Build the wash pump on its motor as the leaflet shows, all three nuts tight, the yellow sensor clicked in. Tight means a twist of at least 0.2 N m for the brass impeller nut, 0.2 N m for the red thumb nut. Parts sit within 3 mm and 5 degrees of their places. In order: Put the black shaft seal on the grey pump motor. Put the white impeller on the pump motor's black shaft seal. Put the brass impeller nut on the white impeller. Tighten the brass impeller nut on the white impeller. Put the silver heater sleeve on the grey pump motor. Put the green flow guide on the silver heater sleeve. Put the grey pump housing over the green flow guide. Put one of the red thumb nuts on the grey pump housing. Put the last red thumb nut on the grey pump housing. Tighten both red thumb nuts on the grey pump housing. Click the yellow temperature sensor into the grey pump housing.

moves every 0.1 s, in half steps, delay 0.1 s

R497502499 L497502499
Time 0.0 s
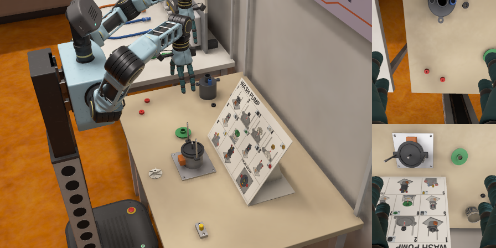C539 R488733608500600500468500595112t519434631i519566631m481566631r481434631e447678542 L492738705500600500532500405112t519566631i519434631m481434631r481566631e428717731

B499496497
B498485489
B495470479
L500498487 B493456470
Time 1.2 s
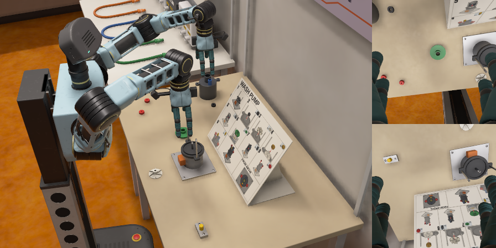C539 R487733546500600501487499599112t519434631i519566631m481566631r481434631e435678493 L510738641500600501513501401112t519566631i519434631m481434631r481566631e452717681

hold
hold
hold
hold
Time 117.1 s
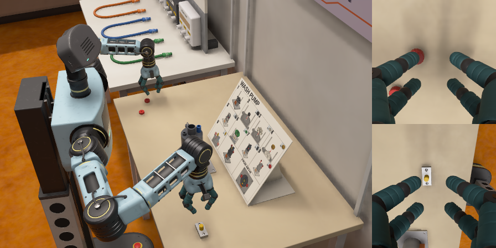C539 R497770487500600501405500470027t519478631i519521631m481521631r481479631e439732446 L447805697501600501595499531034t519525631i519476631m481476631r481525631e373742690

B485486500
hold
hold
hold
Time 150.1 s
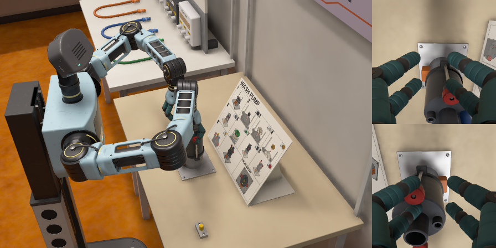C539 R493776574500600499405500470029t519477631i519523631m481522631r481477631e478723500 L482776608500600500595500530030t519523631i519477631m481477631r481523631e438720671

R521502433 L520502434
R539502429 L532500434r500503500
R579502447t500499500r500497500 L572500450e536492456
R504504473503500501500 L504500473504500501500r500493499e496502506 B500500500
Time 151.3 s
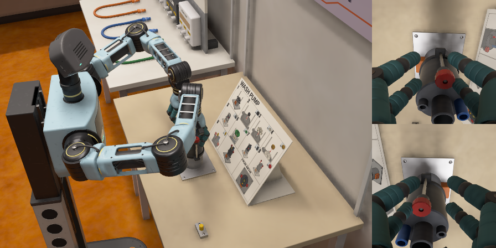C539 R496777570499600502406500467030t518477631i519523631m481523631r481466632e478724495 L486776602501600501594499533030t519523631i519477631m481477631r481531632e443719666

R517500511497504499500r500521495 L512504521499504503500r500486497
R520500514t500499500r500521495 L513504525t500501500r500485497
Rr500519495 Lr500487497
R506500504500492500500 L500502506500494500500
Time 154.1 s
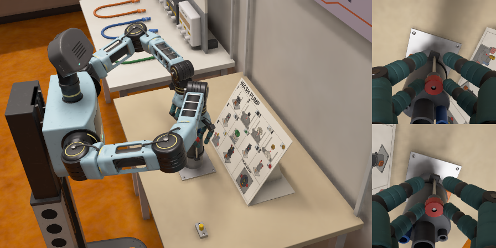C539 R501777572500600500418500443014t518484629i519514628m481518630r481482630e479725499 L488777605499600500583501556011t519515629i519488629m481482630r481518630e443720666

R499500496500502500500t500501502i500501503r500498501 L499500496501502497500t500499502m500499501
R496502495500514500500t500502499i500497499m500494498r500506498 L501502497501516497500t500494498i500510496m500515495r500485495
R494502496500530500500t500513494i500480491m500477491r500523491 L503502501500530500500t500484492i500526485m500530486r500470486
R492502496500542500500t500522488i500468480m500464480r500536480 L505500502500542500500t500478486i500534475m500539475r500460475
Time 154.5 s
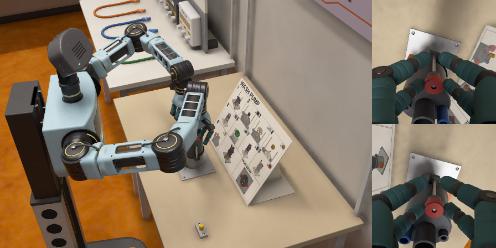C539 R501777572500600500415500447010t518487630i519513630m481518630r481482631e479725499 L488777605500600500585500552002t519511629i519493629m481482631r481518631e443720666

R492500496500546500500t500521488i500469478m500461476r500539475 L504500501500544500500t500484490i500524483m500536478r500463478
R492500496500532500500i500475482 L502500499500532500500t500486492i500521485m500535479r500465479
Ri500476483 L500500500500518500500t500485492i500522484m500536478r500463478
Lt500484491i500523483m500537477r500462477
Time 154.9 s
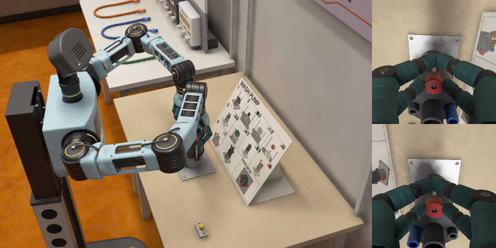C539 R500777571500600500405500468000t518493627i519503626m481517630r481484630e479725498 L489777605499600500595500532000t519508627i519498626m481483630r481517630e444721666

Lm500537476r500462476
hold
Lm500537477
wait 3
R495500498500518500500 L499500498500516500500r500463477
R492500496500534500500 L502500499500532500500
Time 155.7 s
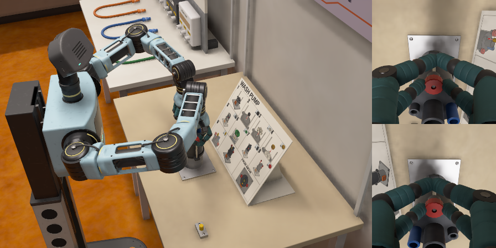C539 R500777571500600500405500468000t518493627i519503626m481517630r481484630e479724498 L489777605500600500595500530000t519507627i519498626m481483630r481517630e444721666

R490500497502546499500 L504500501500546500500
R490500497502546499500 L506500500500546500500
R493500498500532500500 L504500499499532498500
R495500498500516500500 L499500498499516498500
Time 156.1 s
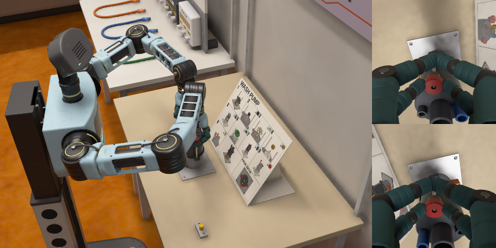C539 R499777571500600500400500493000t518493627i519503626m481517630r481484630e478724497 L490777605499600500600501506000t519507627i519498626m481483630r481517630e444721666

hold
R497500499
hold
L497500499
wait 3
R496500499500518500500 L499500498500518500500
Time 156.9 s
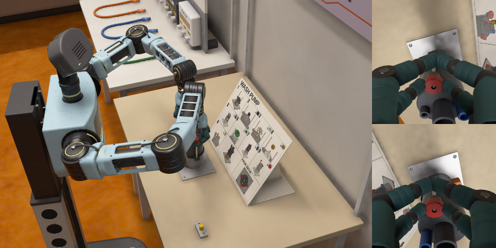C539 R499777571500600500400500497000t518493627i519503626m481517630r481484630e478724497 L491777605500600500600500502000t519507627i519498626m481483630r481517630e444722666

R491500499500534500500 L504500499500534500500
R489500499500546500500t500516491 L506500498500546500500
R489500499500546500500 L505500496500546500500
R494500500500532500500 L503500497500532500500
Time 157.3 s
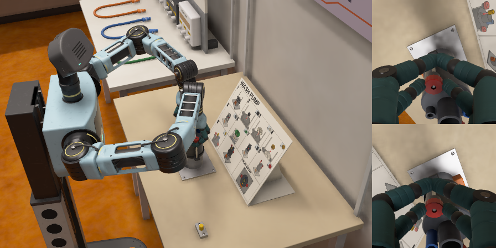C539 R498777571500600500401500516000t518493627i519503626m481517630r481484630e478724497 L492777605500600500599500483000t519507627i519498626m481483630r481517630e445722666

R496500499 L499500498
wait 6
Rt500515492i500478485m500464478r500536478 Lt499486492i500521485m500535479r500464479
Rt500505497i500490494m500476488r500524488 Lt500495497i500509494m500523488r500476488
Rt500491503i500509503m500495498r500504498 Lt500508502i500490503m500504498r500495498
Rt500484504i500519505m500506501r500494501 Lt500515504i500480505m500494501r500505501
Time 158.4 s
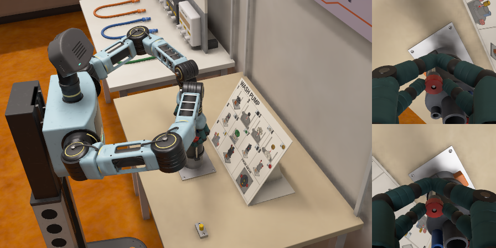C539 R497777571500600500403500526000t518493627i519503626m481517630r481483630e478723497 L492777605500600500596500473000t519508627i519498626m481483630r481517630e445723665

Ri500519505m500506501r500493501 Li500481505m500494501r500506501
Rm500506501r500494501 Lm500494501r500505501
Rm500503500r500497500 Li500494501m500497500r500503500
Rm500501500 Lm500499500r500501500
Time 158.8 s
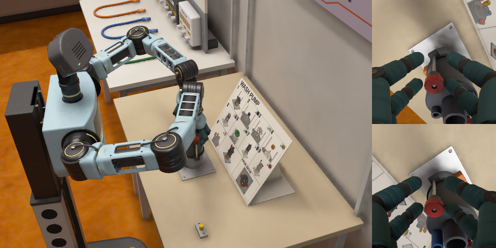C539 R497777571500600500403500526026t518478631i519521631m481523631r481477631e478723497 L492777605500600500596500473026t519522631i519480631m481477631r481523631e445722665

R499502498500494500500 L497502499500494500500m500501500e499492498
R501502497500480500500r500501500 L496502499500480500500
R504502499500464500500 L492500501500464500500
R506500498500456500500 L490500501500456500500
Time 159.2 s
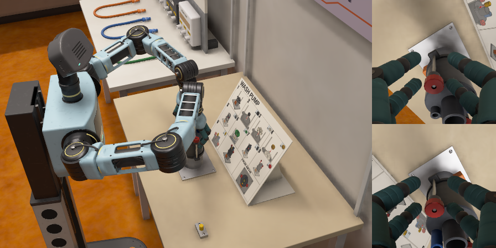C539 R497777571500600500403500523029t518477631i519523631m481524631r481476631e478723497 L492777605500600500597500477029t519523631i519478631m481477631r481524631e445722665

R506500500500452500500 L489500499500452500500
R504502499500452500500 L491502499500452500500
R504502501502452499500e500498500 L491502499500452500500
R504502501502452499500 L491502499500452500500
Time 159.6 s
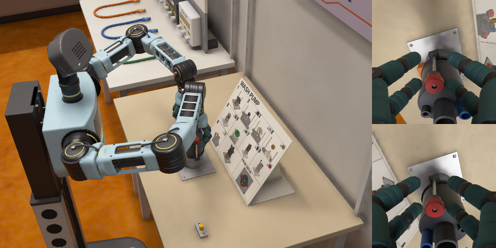C539 R499777571500600500400500495029t518477631i519523631m481524631r481477631e478724497 L490777605500600500600500504029t519523631i519477631m481477631r481524631e444721666

R503500508500458500500 L489500504500458500500
R495500523500472500500 L486498520500472500500
R481498532 L477498531
R459500523 L458498525
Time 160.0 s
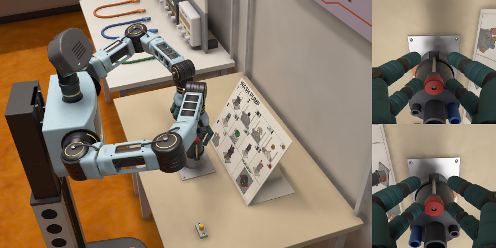C539 R500777572500600500405500470029t518477631i519523631m481524631r481477631e479724499 L489777606500600500596500529029t519523631i519477631m481477631r481524631e443721667

R456500500 L456500502
R482500472 L482500472
R510500450 L510502450
R516502435t500501500 L518502435
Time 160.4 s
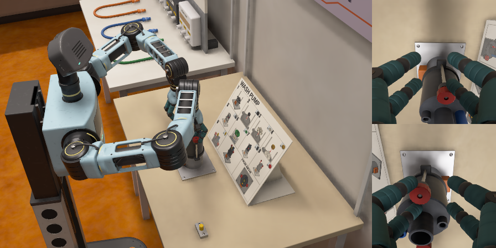C539 R494776574500600500405500469032t519475631i519523631m481524631r481477631e479724499 L483777608500600500595500531029t519523631i519477631m481477631r481524631e439721670

R525504432t500501500 L523502433r500497499
R553502458r500509498 L553500458r500492499
R566500502r500511498 L566498502r500489498
R540500543r500504499 L540502543r500496499e496500506
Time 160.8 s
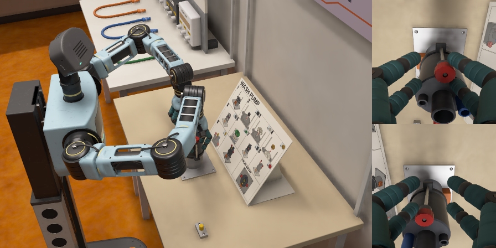C539 R499777565500600501405500469030t518477631i519523631m481524631r481474632e478724491 L489777599499600500595500531030t519523631i519477631m481477631r481526632e447720663

R503504563r500501500 L503506564r500499500
R486502568r500499500 L486502568r500501501
R473500562m500495499 L473500562m500506499r500501500
R443502537m500491499 L445504536m500510498r500501500
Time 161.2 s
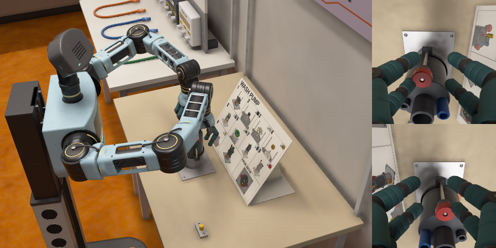C539 R503776571499600500405499469030t518477631i519523631m481531632r481478631e479725500 L493776605499600500595501530030t519523631i519477631m481469632r481522631e444721666

R430504494m500489498 L431504496m500510498
R455500454m500496499 L455500456m500503499
R492498435m500499500 L491498437
R510500431m500501500 L509500429m500499500
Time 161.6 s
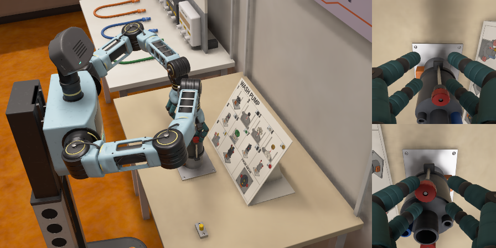C539 R495777575500600500405500469031t519476631i519523631m481522630r481477631e479724499 L484777609500600499595500531030t519523631i519477631m481478631r481523631e439721671

R526504434 L522502435
R554504460r500511499 L554502460r500491499
R566500502r500511499 L566500501r500489498
R540500543m500501501r500503500 L540502543r500496499
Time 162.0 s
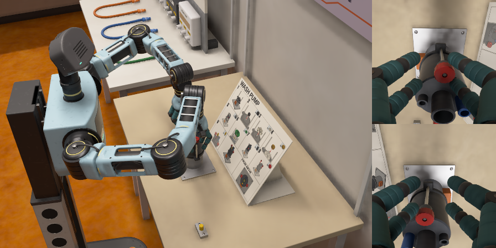C539 R499777565500600501405500469030t519477631i519523631m481522631r481475631e478725491 L489777599499600500595500531030t519523631i519477631m481478631r481526632e447720663

R503502564 L503504564r500499500e471498533
R486502568r500499500 L486502570r500501501
R471500563m500496499r500499500 L473502564
R440500542m500491498e498486513 L442504539m500510499r500501500
